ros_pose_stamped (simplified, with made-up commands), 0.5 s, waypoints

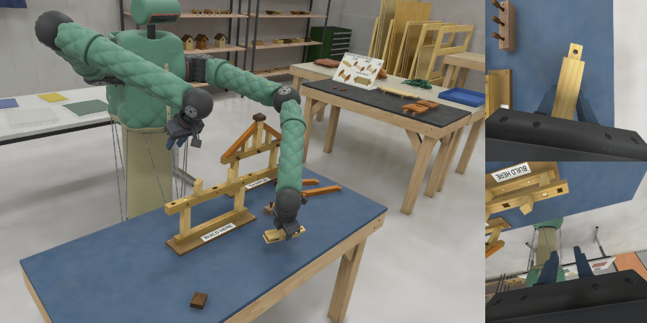R 777 -72 1154, -55 -19 -82, 32 -95 0, 30. L 930 306 823, -33 28 -90, 94 10 -31, 35. Base. Camera 1867 -348 1651, -81 39 -44, 40 91 8
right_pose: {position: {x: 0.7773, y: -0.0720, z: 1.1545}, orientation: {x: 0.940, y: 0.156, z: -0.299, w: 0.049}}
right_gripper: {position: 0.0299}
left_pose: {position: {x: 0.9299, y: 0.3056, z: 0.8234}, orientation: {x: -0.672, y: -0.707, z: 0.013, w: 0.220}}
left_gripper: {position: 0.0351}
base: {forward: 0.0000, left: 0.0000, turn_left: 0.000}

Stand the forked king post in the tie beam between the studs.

right_pose: {position: {x: 0.7774, y: -0.0719, z: 1.1544}, orientation: {x: 0.940, y: 0.157, z: -0.299, w: 0.049}}
left_pose: {position: {x: 0.8994, y: 0.2741, z: 0.8795}, orientation: {x: -0.787, y: -0.538, z: 0.221, w: 0.205}}
left_gripper: {position: 0.0253}
base: {forward: 0.0001, left: 0.0000, turn_left: 0.000}
